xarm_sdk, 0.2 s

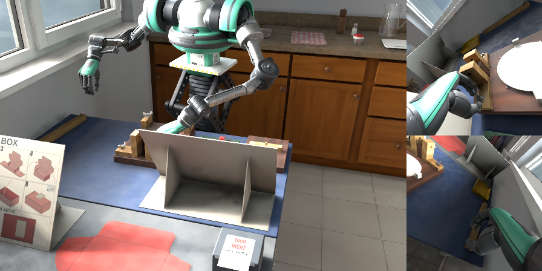R 398 -331 907, 0 0 -100, 98 20 0, 28, tips 15 25 125, 24 68 125, 6 68 125, -10 41 66, -21 39 60. L 565 185 824, 8 -10 -99, -61 78 -13, 21, tips 16 -29 124, 23 -65 125, 6 -65 125, -10 -41 63, -21 -40 56. Base. Camera 1572 940 1542, -76 -45 -46, -51 86 0
right.set_servo_cartesian([398.0, -330.8, 906.6, -179.9, -0.2, 101.7])
right.set_gripper_position(250)
right.move_thumb(15.0, 24.9, 124.5)
right.move_index(23.5, 68.1, 125.4)
right.move_middle(6.0, 68.2, 125.0)
right.move_ring(-9.7, 40.7, 65.6)
right.move_little(-20.9, 38.6, 59.7)
left.set_servo_cartesian([565.3, 185.3, 824.4, -172.7, 0.3, -142.1])
left.set_gripper_position(188)
left.move_thumb(15.6, -28.7, 124.0)
left.move_index(23.3, -65.3, 125.5)
left.move_middle(6.2, -64.5, 124.9)
left.move_ring(-10.1, -40.9, 62.5)
left.move_little(-21.1, -39.6, 56.4)
base.move(0.0, 0.0, 0.0)

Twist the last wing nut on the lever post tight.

right.set_servo_cartesian([398.3, -330.8, 906.4, -179.9, -0.2, 101.7])
right.move_thumb(14.9, 25.0, 124.6)
right.move_index(23.5, 67.7, 125.4)
right.move_middle(6.0, 68.1, 124.9)
right.move_little(-20.6, 38.6, 59.7)
left.set_servo_cartesian([565.6, 185.0, 825.0, -171.6, 0.4, -146.6])
left.set_gripper_position(54)
left.move_thumb(6.8, -34.6, 122.1)
left.move_index(23.4, -60.3, 123.5)
left.move_middle(6.1, -64.6, 124.9)
left.move_ring(-10.1, -40.8, 62.6)
left.move_little(-20.8, -39.7, 56.5)
